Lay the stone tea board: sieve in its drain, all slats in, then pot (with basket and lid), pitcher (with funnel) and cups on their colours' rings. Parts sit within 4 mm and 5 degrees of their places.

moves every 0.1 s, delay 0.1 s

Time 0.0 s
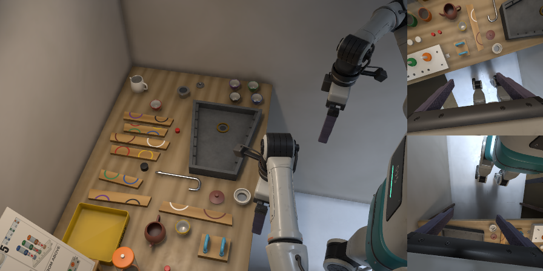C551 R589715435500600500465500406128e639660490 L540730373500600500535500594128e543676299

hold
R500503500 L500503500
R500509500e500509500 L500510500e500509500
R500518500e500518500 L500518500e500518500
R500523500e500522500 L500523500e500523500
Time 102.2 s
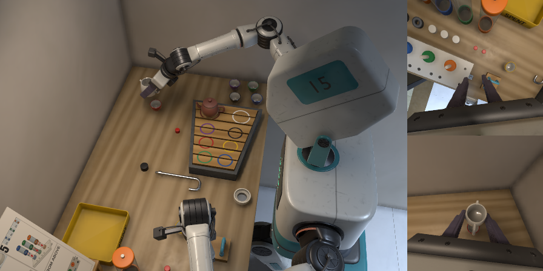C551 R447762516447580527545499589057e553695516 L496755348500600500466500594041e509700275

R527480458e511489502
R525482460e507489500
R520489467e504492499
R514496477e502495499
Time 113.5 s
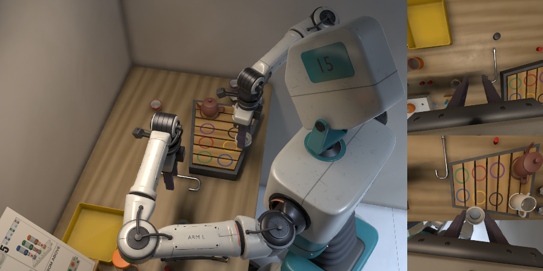C551 R533757456500600499535501594055e589677502 L475755411500600500517500599041e464701338

R501486547e526502510
R501487547
R502488547
R502491547
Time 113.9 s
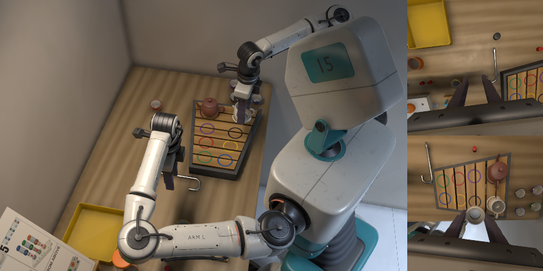C551 R534751477500600499535501594055e602679507 L475755411500600500517500599041e464701338

R501495543500501500500
R500501531
R500507519
R500506509
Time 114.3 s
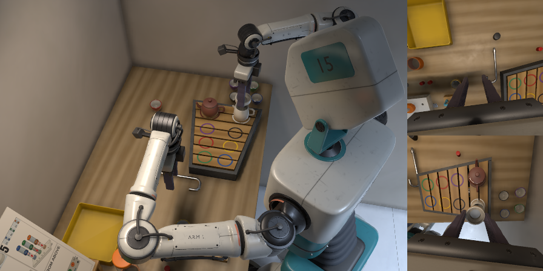C551 R535750493500600499536501593055e608683510 L475755411500600500517500599041e464701338

R500502503501500500500
hold
hold
hold
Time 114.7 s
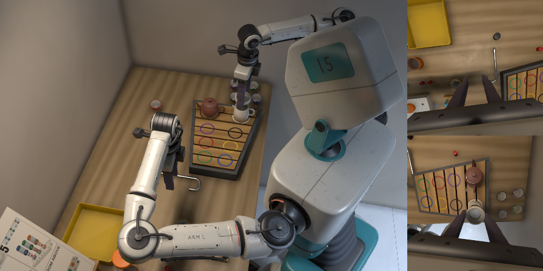C551 R535751495500600500536500593055e608683511 L475755411500600500517500599041e464701338

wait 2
R499509500
R499517500
R500518500
R500514500
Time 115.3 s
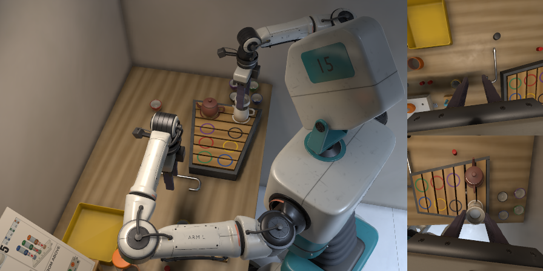C551 R534754494500600500536500593055e608685511 L475755411500600500517500599041e464701338

R500510500
R501507500e500499500
R500504500
R500501499500500500511
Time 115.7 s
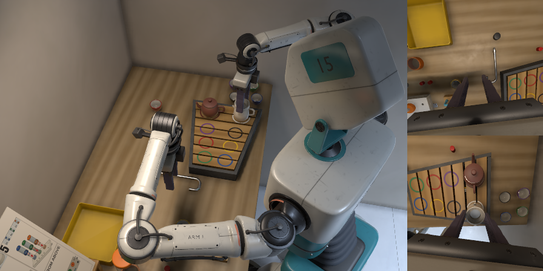C551 R535759495500600500536500593055e608686512 L475755411500600500517500599041e464701338

R500501500
hold
R500500500
hold
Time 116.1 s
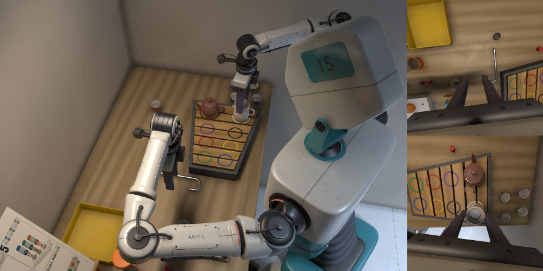C551 R534760495500600500536500593066e607686512 L475755411500600500517500599041e464701338

hold
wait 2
R500491500
R496483501500500501493
R479485505501500503500
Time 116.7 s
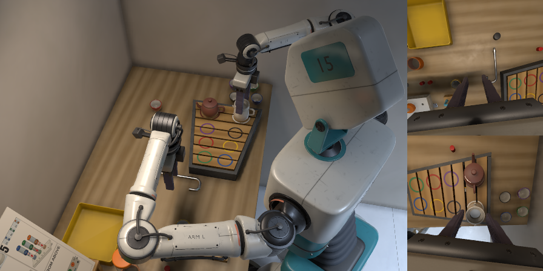C551 R534757495500600500536500593066e607685511 L475755411500600500517500599041e464701338

R461491510502500506500
R450498513503499508500
R446504514504499510500
R445507514505500512500
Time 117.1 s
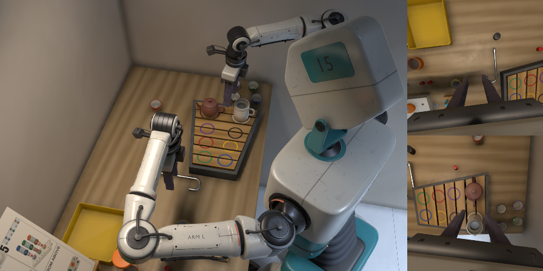C551 R520754498493600502536501593059e599685509 L475755411500600500517500599041e464701338

R444509514505500513500e476505492
R444510514505499514500e476507492
R444510515505499514500
R444511515505500514500
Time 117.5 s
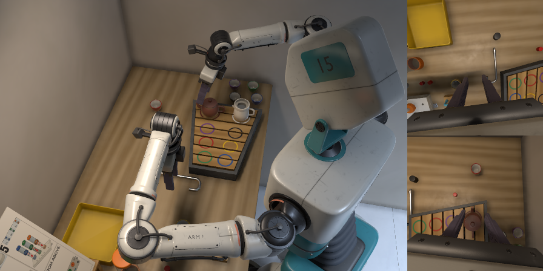C551 R495758505475597509535500594059e587688506 L475755411500600500517500599041e464701338

R444511514505500514500
R445512514505500514500
R446514514505499513500
R448516513504499511500
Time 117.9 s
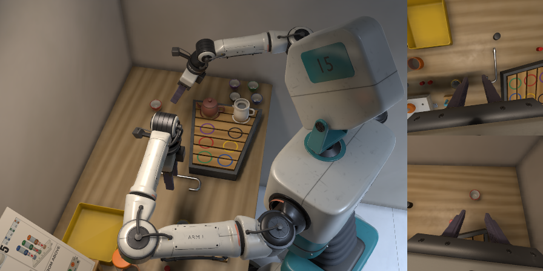C551 R468763512456588516534500594059e571699500 L475755411500600500517500599041e464701338

R453518512504500510500
R466518509503500507500
R480516506502500504500
R490510503
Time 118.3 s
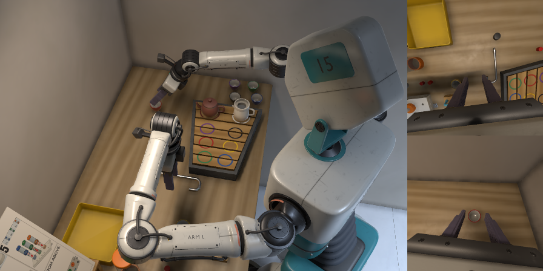C551 R451771516446582519533500594059e561709491 L475755411500600500517500599041e464701338

R496505501501500502500
hold
R500500501
hold
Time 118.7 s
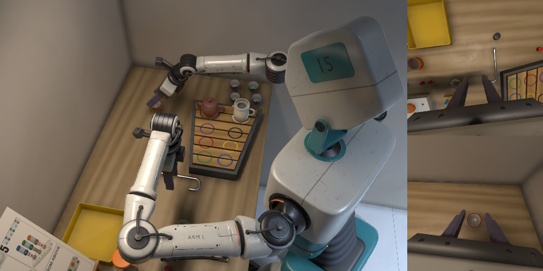C551 R449773517445581520534500594059e560710491 L475755411500600500517500599041e464701338

hold
hold
R501507500
R501514500
R501517501
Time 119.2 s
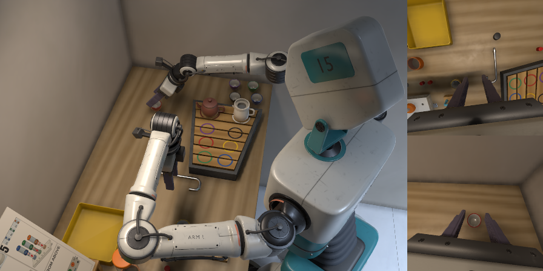C551 R449775517444581520534500594059e560711491 L475755411500600500517500599041e464701338

R500517501
R500515500
R500510499
R500505500
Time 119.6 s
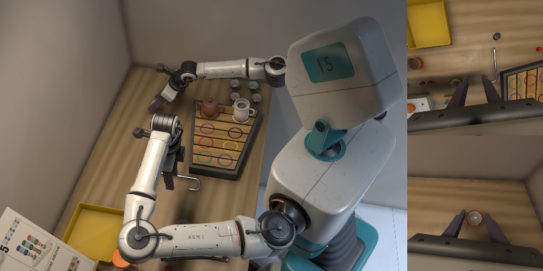C551 R449781517444581520534500594059e560714491 L475755411500600500517500599041e464701338

R500502500
hold
R500500500500500500482
hold
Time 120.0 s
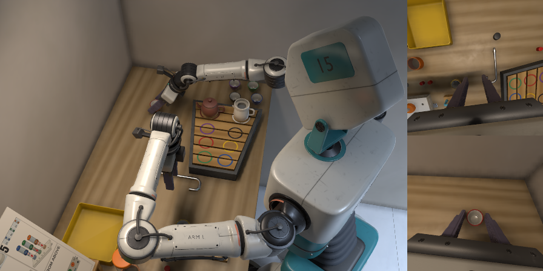C551 R449783517444581520534500594059e560715490 L475755411500600500517500599041e464701338

hold
hold
hold
hold
hold
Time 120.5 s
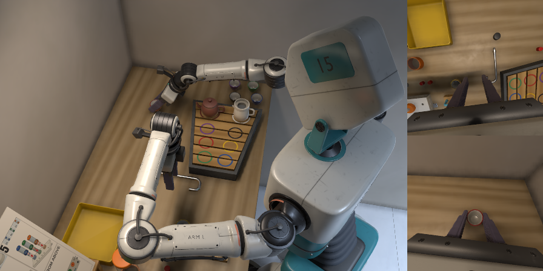C551 R449783517444581520534500594045e560715490 L475755411500600500517500599041e464701338

hold
R501491499
R504482496
R513476487
R523474476
